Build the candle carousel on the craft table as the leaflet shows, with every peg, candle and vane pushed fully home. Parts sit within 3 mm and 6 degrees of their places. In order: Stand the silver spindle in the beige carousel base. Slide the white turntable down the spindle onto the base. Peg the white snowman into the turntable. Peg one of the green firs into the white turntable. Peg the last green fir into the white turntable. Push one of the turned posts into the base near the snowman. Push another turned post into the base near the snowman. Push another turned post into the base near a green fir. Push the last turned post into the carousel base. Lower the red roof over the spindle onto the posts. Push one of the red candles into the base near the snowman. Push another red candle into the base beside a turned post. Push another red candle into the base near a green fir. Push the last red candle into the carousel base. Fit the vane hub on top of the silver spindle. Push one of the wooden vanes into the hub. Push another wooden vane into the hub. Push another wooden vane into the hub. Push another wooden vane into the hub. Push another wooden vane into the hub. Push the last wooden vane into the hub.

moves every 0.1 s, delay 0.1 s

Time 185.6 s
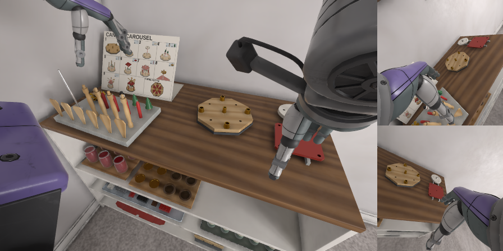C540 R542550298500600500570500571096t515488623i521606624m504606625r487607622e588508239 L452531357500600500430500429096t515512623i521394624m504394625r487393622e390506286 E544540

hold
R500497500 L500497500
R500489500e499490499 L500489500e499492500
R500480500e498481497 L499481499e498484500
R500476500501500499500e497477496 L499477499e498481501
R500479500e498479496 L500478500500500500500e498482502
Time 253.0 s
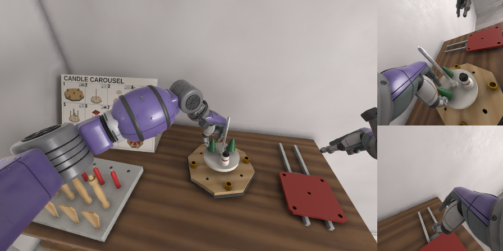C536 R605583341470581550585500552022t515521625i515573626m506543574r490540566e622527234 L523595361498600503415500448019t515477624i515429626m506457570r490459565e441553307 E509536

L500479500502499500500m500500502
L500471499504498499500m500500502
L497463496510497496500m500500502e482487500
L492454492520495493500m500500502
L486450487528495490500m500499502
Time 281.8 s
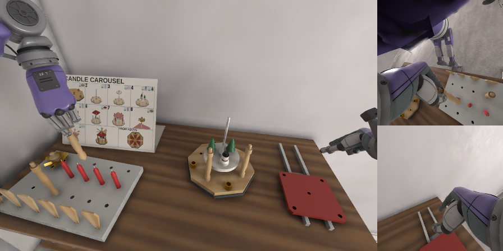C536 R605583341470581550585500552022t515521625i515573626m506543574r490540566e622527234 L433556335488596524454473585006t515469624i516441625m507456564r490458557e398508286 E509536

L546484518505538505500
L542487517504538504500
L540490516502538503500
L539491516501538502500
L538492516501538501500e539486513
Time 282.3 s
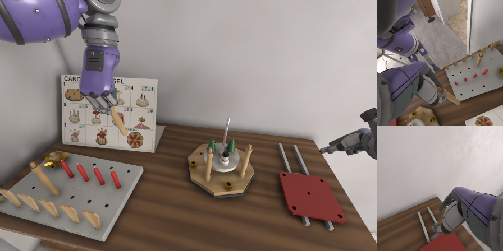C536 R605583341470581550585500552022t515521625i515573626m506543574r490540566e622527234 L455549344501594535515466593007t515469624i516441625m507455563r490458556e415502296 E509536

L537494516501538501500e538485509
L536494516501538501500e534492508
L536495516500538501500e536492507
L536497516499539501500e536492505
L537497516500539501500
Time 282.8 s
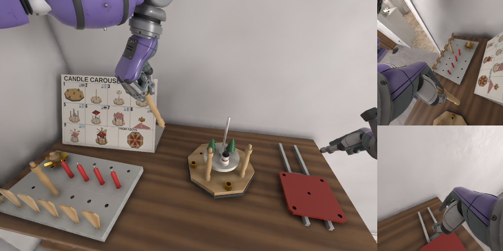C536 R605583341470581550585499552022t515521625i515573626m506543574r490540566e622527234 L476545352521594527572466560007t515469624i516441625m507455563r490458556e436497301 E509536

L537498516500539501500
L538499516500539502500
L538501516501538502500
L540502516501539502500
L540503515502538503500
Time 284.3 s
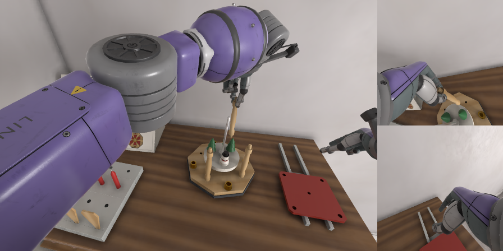C536 R605583341470581550585500552022t515521625i515573626m506543574r490540566e622527234 L541564372501600496519496402006t515469624i516441625m507455563r490458556e486520302 E509536

L505533502502503500500e499521502
L501522501e497516501
L500514500
L500508501
L500505500t500490497i502511496r500499500
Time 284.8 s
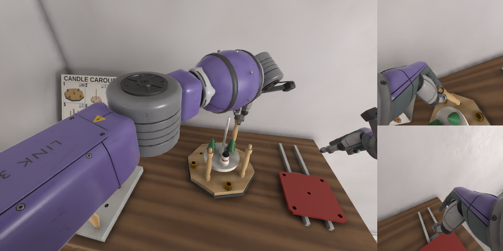C536 R605583341470581550585500552022t515521625i515573626m506543574r490540566e622527234 L544580373500600500510500400006t515469624i516441625m507455563r490458556e486530302 E509536

hold
hold
hold
hold
L500500501
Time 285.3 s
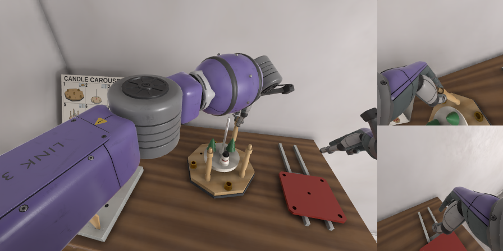C536 R605583341470581550585500552022t515521625i515573626m506543574r490540566e622527234 L544581373500600500510500400007t515470624i516441625m507455563r490457556e486530302 E509536

L499500502
L499502501
L499504500
L499505500
L500504501
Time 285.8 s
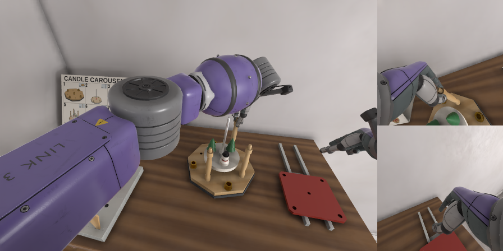C536 R605583341470581550585500552022t515521625i515573626m506543574r490540566e622527234 L544582373500600500510500400007t515470624i516441625m507455563r490457556e486531302 E509536

L500504500
L500503500
L500500500
hold
hold
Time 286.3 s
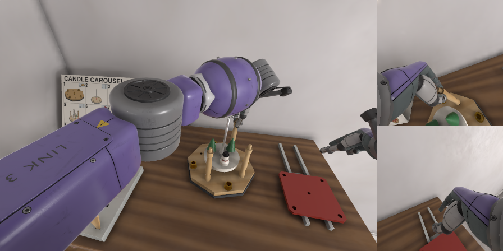C536 R605583341470581550585500552022t515521625i515573626m506543574r490540566e622527234 L544583374500600500510500400007t514470624i516441625m507455563r490457556e487531302 E509536

Lt501488497i501509497
hold
hold
L500500500
L500497500
L500493500
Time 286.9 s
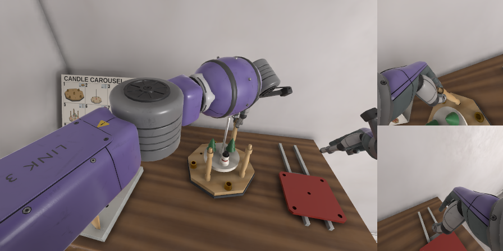C536 R605583341470581550585500552022t515521625i515573626m506543574r490540566e622527234 L544583373500600500510500400006t514469624i516441625m507455563r490457556e487531302 E509536

hold
hold
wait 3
L501500500
L501502500
L501504500t502489497i502510497
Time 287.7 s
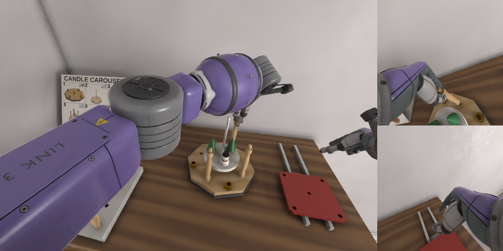C536 R605583341470581550585500552022t515521625i515573626m506543574r490540566e622527234 L544581374500600500510500400006t514469624i516441625m507455563r490457556e487530302 E509536

L500504500
L500503500
L500503500
L500503500
L500503500
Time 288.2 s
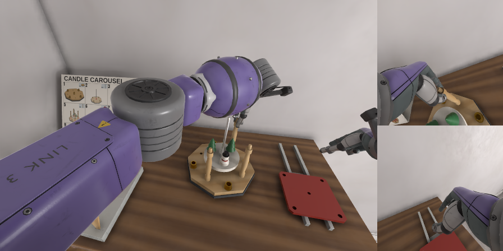C536 R605583341470581550585500552022t515521625i515573626m506543574r490540566e622527234 L544583374500600500510500400006t515469624i516440625m507455563r490457556e487531302 E509536

L500503500
hold
hold
hold
L500501499500500499500
L499502499
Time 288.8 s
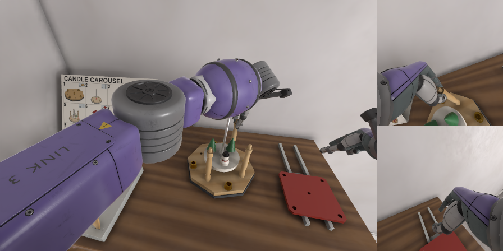C536 R605583341470581550585500552022t515521625i515573626m506543574r490540566e622527234 L544584374500600500510500400006t515469624i516440625m507455563r490457556e487532302 E509536

L498504500501500499500
L499504500
L499504499
L499504499
L499503499500500499500
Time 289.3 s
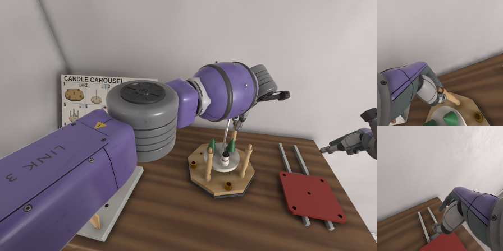C536 R605583341470581550585500552022t515521625i515573626m506543574r490540566e622527234 L544586373501600501510500400006t515469624i516440625m507455563r490457556e484533303 E509536

hold
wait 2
Lt502492498i501508498
L500501500500499500500t501497499i500503499
Lt500501500i500499500
Lt500501500i500499500
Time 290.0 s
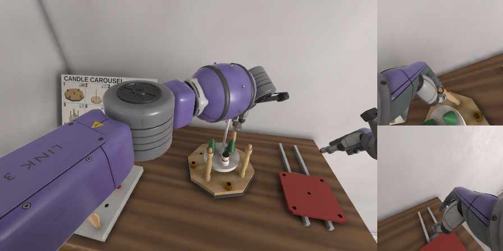C536 R605583341470581550585500552022t515521625i515573626m506543574r490540566e622527234 L544587373502600501511500401007t515469624i516440626m507455563r490457556e484533304 E509536

Lt500502500i500498500
Lt500502500i500498500
Lt500506500i500493500m500500502r500501502
Li499493500m500499504r500501505
Lt500503500m500500506r500503506
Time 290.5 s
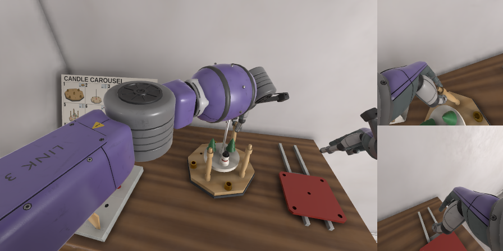C536 R605583341470581550585500552022t515521625i515573626m506543574r490540566e622527234 L544587373502600501511500401013t515473624i516436626m507455563r490457556e484533304 E509536

Lm500500506r500502507
L500495500
L500487500r500500503
L498478500498500497500m499500502
L496471500494499492500r500500501
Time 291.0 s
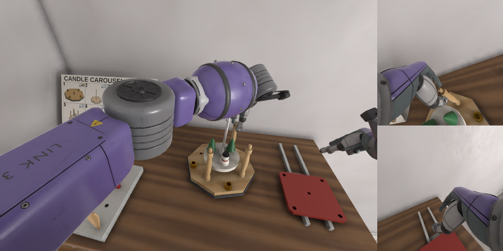C536 R605583341470581550585500552022t515521625i515573626m506543574r490540566e622527234 L544584373502600501511501401018t515476624i515430626m507455571r490460565e483531304 E509536

L488468500488498484500
L478470498482497476500m500501501
L469473497478494470500
L466480494477493468500m500501501
L465487493477491467500m500500502
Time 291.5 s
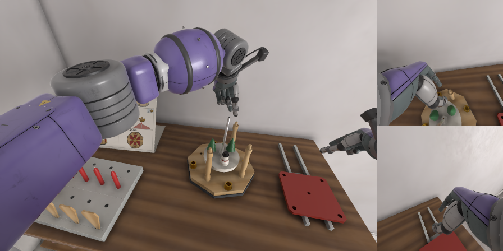C536 R605583341470581550585500552022t515521625i515573626m506543574r490540566e622527234 L537569371534591478511473404018t515476624i515430626m506456573r490460566e465527309 E509536

L467492493478489468500
L467495493477487468500m500500501
L469497491478487469500
L471499491479485470500
L471501491478483470500
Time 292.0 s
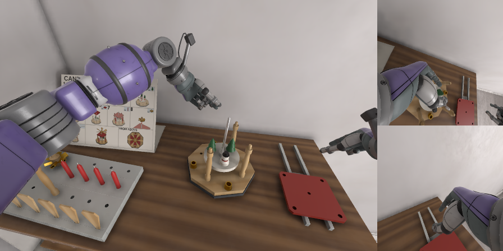C536 R605583341470581550585500552022t515521625i515573626m506543574r490540566e622527234 L521562367582543462501433426018t515476624i515430626m506456574r490460566e436541309 E509536

L472502490478482470500
L474502490479482471500
L475502489479481472500
L476502488479480473500
L477502488479479473500
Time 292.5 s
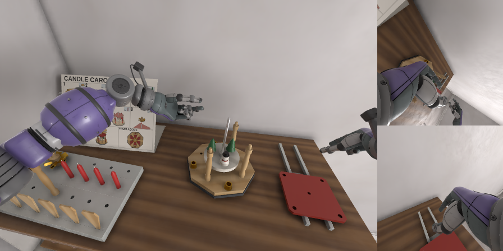C536 R605583341470581550585500552022t515521625i515573626m506543574r490540566e622527234 L508560363598483488480414454018t515476624i515430626m506456574r490460566e413559295 E509536

L479502488480479474500
L480503488480478474500
L480502488480477474500
L481500488480477474500
L483498488481477474500e479470494
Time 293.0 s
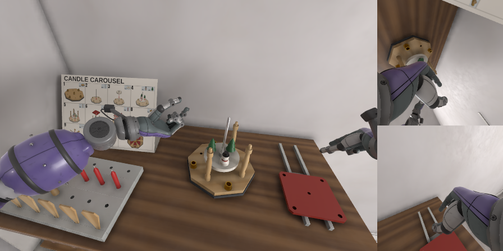C536 R605583341470581550585500552022t515521625i515573626m506543574r490540566e622527234 L495559359574446540453416474018t515476624i515430626m506456574r490460566e397566278 E509536

L481499489480476474500
L480501490479475476500
L480500490480475476500
L480499491481475475500
L481498492482476475500
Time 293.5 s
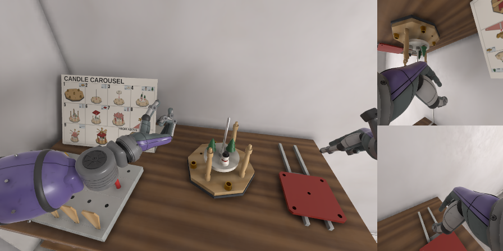C536 R605583341470581550585500552022t515521625i515573626m506543574r490540566e622527234 L482559355520447583429434475018t515476624i515430626m506456574r490460566e391557276 E509536

L480497492482475475500
L480496492482476475500
L479496493483475474500
L477496494484475473500e516507514
L474496494484475472500
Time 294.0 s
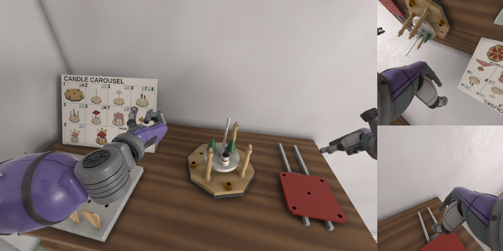C536 R605583341470581550585500552022t515521625i515573626m506543574r490540566e622527234 L469559351463483591418459459018t515476624i515430626m506456574r490460566e398563280 E509536

L473495494484476472500
L470496494484476471500
L466496494485477470500
L463498493485479469500
L458500491485481469500
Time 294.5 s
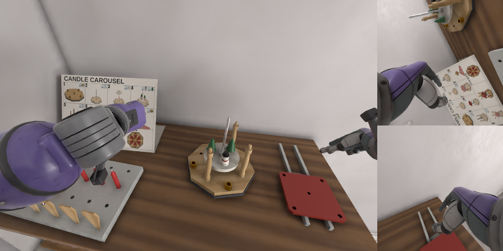C536 R605583341470581550585500552022t515521625i515573626m506543574r490540566e622527234 L452560346433537565427483434018t515476624i515430626m506456574r490460566e401563283 E509536

L453501490485483468500
L452503490486488470500
L455504489487493473500
L457504489488497476500e471483452
L457505490488500478500e485501461
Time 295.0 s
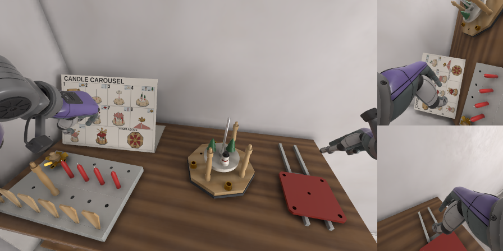C536 R605583341470581550585500552022t515521625i515573626m506543574r490540566e622527234 L429563340455583531442499419018t515476624i515430626m506456574r490460566e385556266 E509536

L453508489487503479500e497518472
L451511488487505481500e502521481
L450516487487507483500e501511487
L454520488487509486500
L467521492490508491500
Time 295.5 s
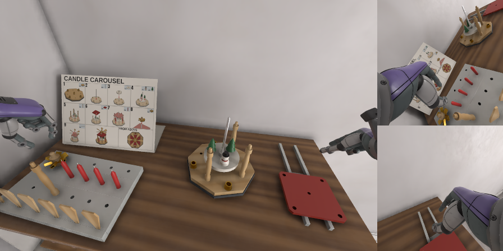C536 R605583341470581550585500552022t515521625i515573626m506543574r490540566e622527234 L405568333490599511437502423018t515476624i515430626m506456574r490460566e381561251 E509536

L482519496493505495500
L494515498
L498511500
L500506500
hold
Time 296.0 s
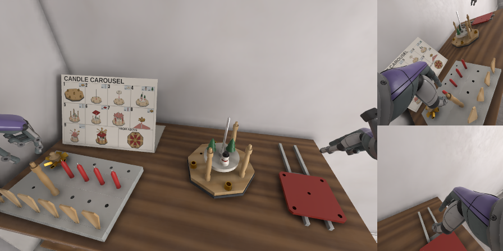C536 R605583341470581550585500552022t515521625i515573626m506543574r490540566e622527234 L396577331501600500431501428018t515476624i515430626m506456574r490460566e381562250 E509536

hold
hold
hold
L500508499
L500515497500501501500
L500518498
